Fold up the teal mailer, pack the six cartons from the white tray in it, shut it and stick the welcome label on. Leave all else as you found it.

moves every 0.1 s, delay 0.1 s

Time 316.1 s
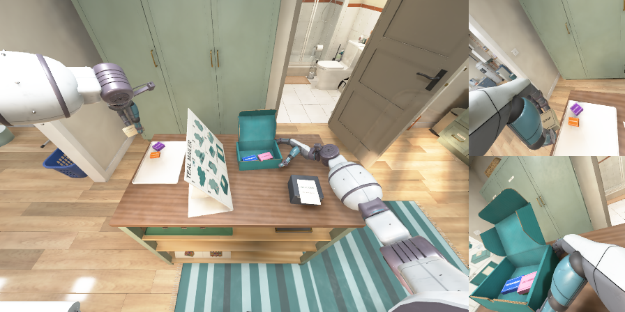C547 R555661407414550494493500600119t521479646i530642646m506641648e616627272 L400600391498600502569503428040t521473653i530413655m506412654e343521286 E500547

L547470498499506500500e515484518
Rt502509503 L550472499499506500500e517483520
L551479498499507500500e520485523
L553483498500507500500e522486524
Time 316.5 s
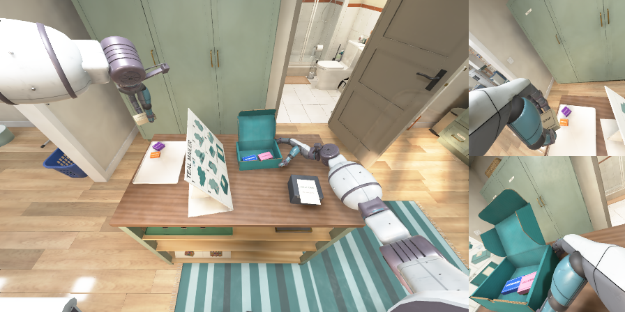C547 R555662407414550494493500600119t521479647i530643646m506641648e616627272 L420588390499600502562503422040t521473653i530413655m506412654e350515294 E500547

L554486499500507500500e525486525
L555490499500507500500e527488527
L556495499499507499500e529490528
L556500499499506499500e530492528
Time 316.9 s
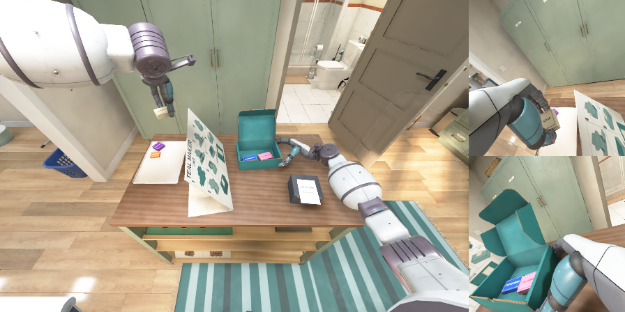C547 R555661407414550494493500600119t522479647i530643646m506641648e616627272 L443582389498600503554503416040t521473653i530413655m506412654e362510306 E500547

L555502500500506500500e533494528
L555506500500507500500e534497528
Rt499509503 L554513499500507500500e535501528
L553517499500506499500e535504527
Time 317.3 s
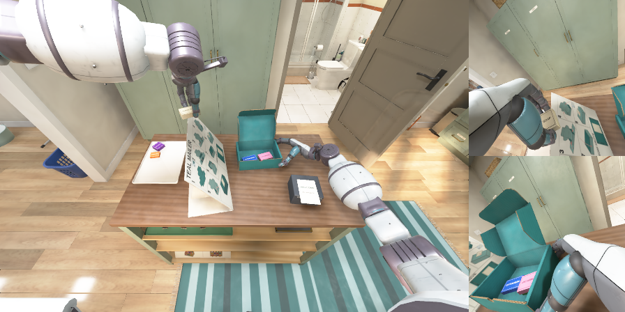C547 R555661407414550494493500600119t522479647i530643646m506641648e616627272 L466584388499600502546502411040t521473653i530413655m506412654e376508317 E500547

L551520499501506499500e536507525
L549524500500506500500e537510525
L547528500500505500500e537513524
L546532499500505500500e537516523
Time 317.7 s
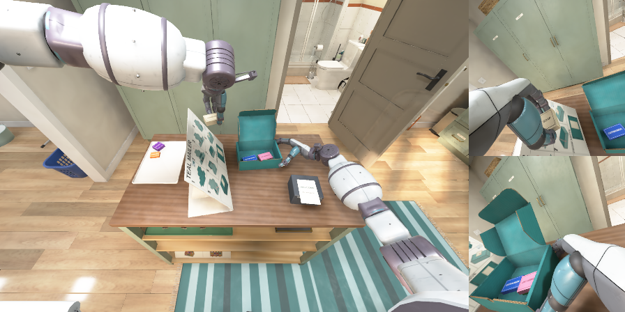C547 R555661407414550494493500600119t521479647i530643646m506641648e616627272 L487593388499600502538502408040t521473653i530413655m506412654e392512328 E500547

L543536499501505499500e535519520
L540538500501504499500e534521518
L536541502500503499500e534524517
L534542505500503500500e534526515
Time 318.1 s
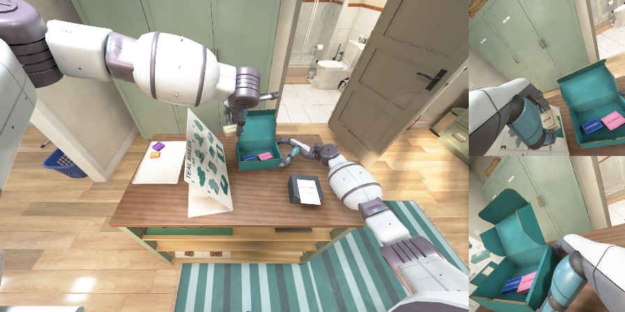C547 R555661407414550494493500600119t521479647i530643646m506641648e616627272 L504609387499600502533502405040t521473653i530413655m506412654e407520336 E500547

L531544509e533529513
L528545513e533530511
L524547518e531531510
L519545523e528531508
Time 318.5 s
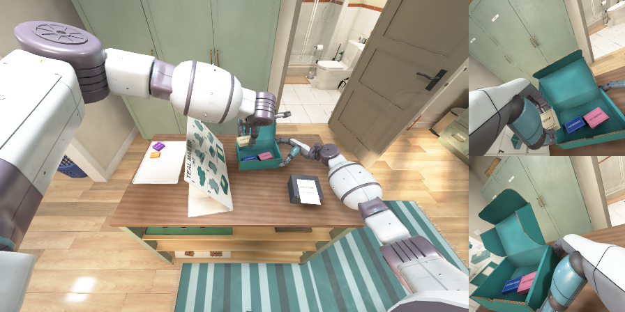C547 R555662407414550494493500600119t521479647i530643646m506641648e616627272 L517627391499600501530501405040t521473653i530413655m506412654e422533341 E500547

L514539525e523528505
L509532523e517522502
L504518515
hold
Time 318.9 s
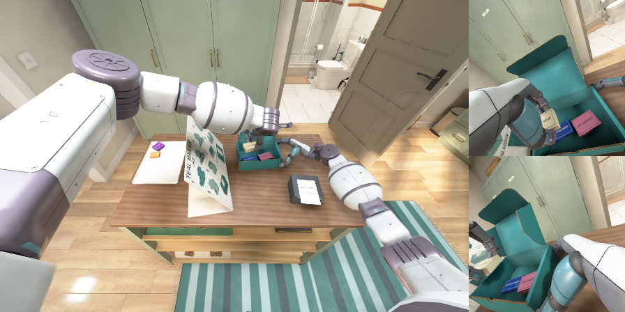C547 R555661407414550494493500600119t521479647i530642646m506641648e616627271 L523643400499600501531501405040t521473653i530413655m506412654e430542342 E500547

hold
hold
L499501500501500500500
hold
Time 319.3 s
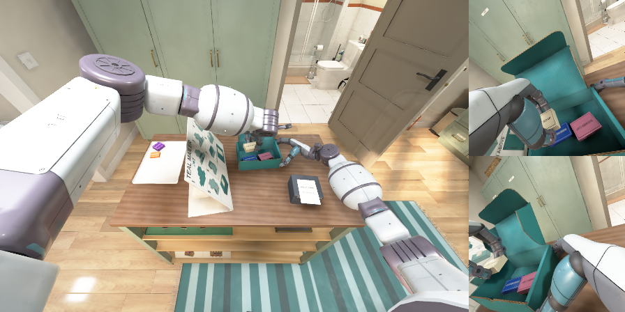C547 R555661407414550494493500600119t521479647i530643646m506641648e616627272 L523643401500600502531502405040t521473653i530413655m506412654e430542343 E500547

L500510500
L501527500
L501539499e508523500
L501537500e508521500
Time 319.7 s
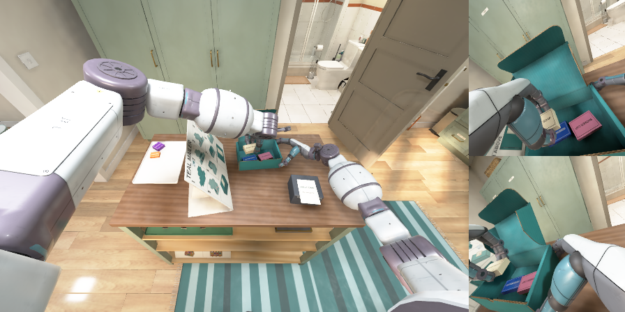C547 R555662407414550494493500600119t521479647i530643646m506641648e616627272 L524651401499600502531502405040t521473653i530413655m506412654e432549343 E500547

L501527501e506515499
L500520500t502489498m500503499e504513499
L500513500e502508499
hold
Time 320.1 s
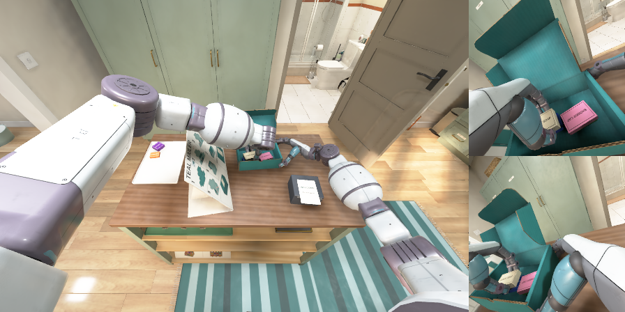C547 R555661407414550494493500600119t521479647i530642646m506641648e616627271 L524661401499600502531502405040t522473653i530413655m506412654e434554342 E500547

Lt500494499i500504499m500502500
Lt499500500i500501500m500501500
Lt499501500i500499500m500499500
hold
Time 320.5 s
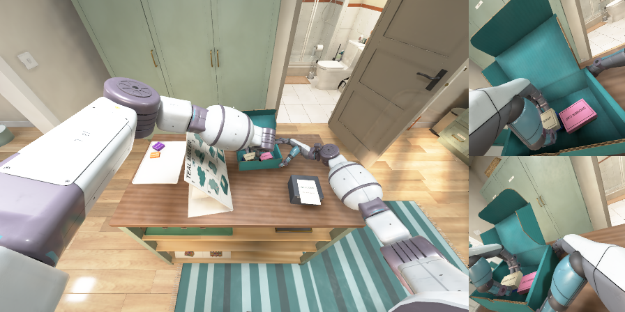C547 R555661407414550494493500600119t521479647i530642646m506641648e616627271 L524662401500600503531503405042t522475653i530412655m506411655e434554342 E500547

L500499500t500501500i500499500m500498500
Li500499500
Lt500505500i500494500m500495500
Rt501509503 Lt500504500
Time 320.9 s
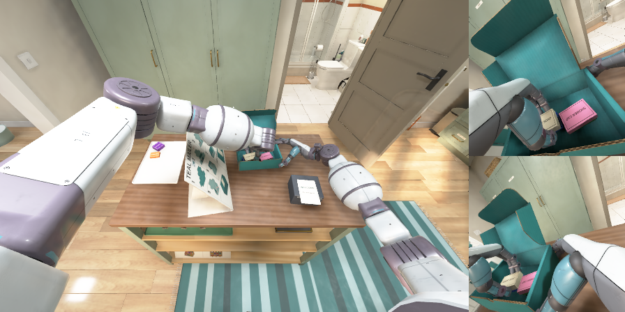C547 R555661407414550494493500600119t521479647i530642646m506641648e616627271 L524662401500600503531503405045t522476653i530411655m506410655e434554342 E500547

Lt500503500
hold
L500495500
L500487500
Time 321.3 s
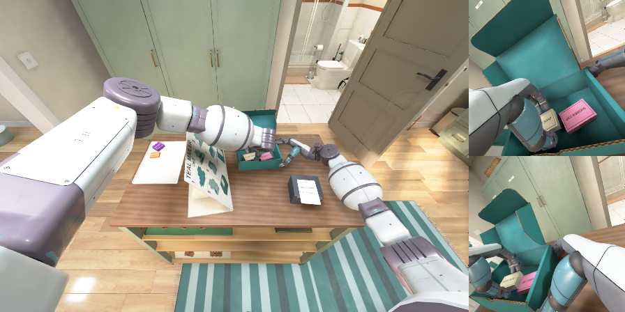C547 R555661407414550494493500600119t521479647i530642646m506641648e616627271 L524662401500600503531503405053t521479653i530405655m506405655e434554342 E500547

L500476499
L500466498e492477501
L499457494e490470500
L497451488e485467499
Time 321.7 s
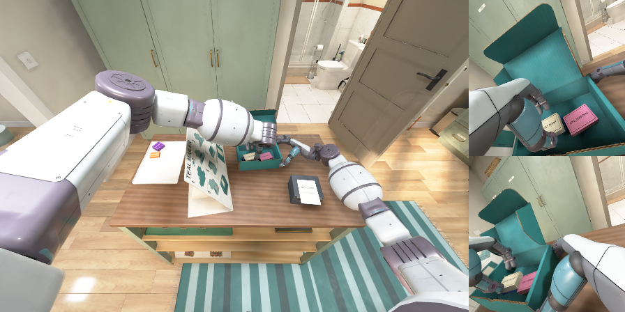C547 R555661407414550494493500600119t521479647i530642646m506641648e616627271 L524651400500600503531503405053t521479653i530405655m506405655e431545342 E500547

L493450480e480466497
L488452474e476467496
L482452475499500500500e471467494
L476452480e468468491
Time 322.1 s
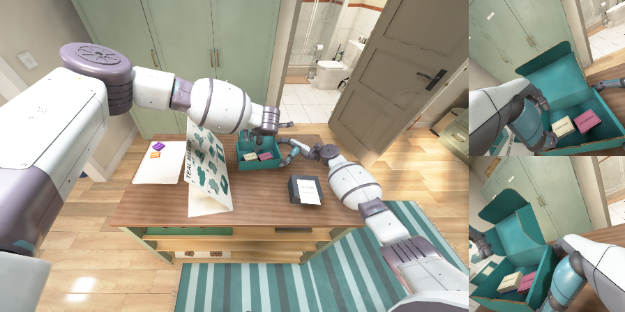C547 R555661407413550494493500600119t521479647i530642646m506641648e616627272 L520630392500600504530503405053t521479653i530405655m506405655e421532341 E500547

L472453487499501500500t500499500e465469488
L468452493499502500500e462469485
L464456496498504501500e458472482
L461458498498506501500e455475479
